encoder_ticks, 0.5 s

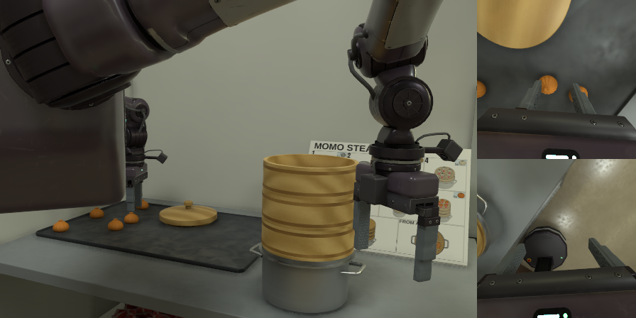R joints 114 39 -117 105 -74 15 154, 472 -176 183, 0 0 -100, 0 -100 0, 110. L joints 95 104 -112 78 -73 3 -145, 255 660 66, 0 -1 -100, -49 -87 1, 51. Torso joints 765. Base. Camera 61 -628 400, 37 92 -15, 93 -38 1
3345,2489,714,3247,1209,2216,3803,110,3129,3231,777,2938,1213,2078,401,51,765,0,0,2048

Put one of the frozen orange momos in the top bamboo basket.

3345,2490,714,3247,1209,2216,3803,110,3110,3210,772,2865,1230,2108,355,51,765,0,0,2048
